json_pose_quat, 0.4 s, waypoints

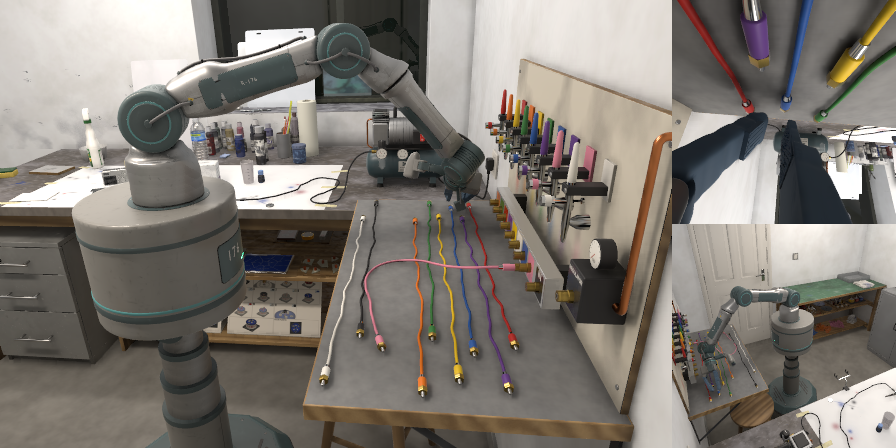R 676 371 896, -1 79 -61, -98 11 17, 21. Base. Camera 545 -966 1363, -14 91 -38, 99 13 -4
{"arm": {"position": [0.676, 0.371, 0.896], "rotation": [0.275, -0.569, 0.694, 0.345], "gripper": 0.021}, "base": [0.000, 0.000, 0.000]}

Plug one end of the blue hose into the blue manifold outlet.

{"arm": {"position": [0.669, 0.371, 0.868], "rotation": [0.274, -0.568, 0.694, 0.346]}}
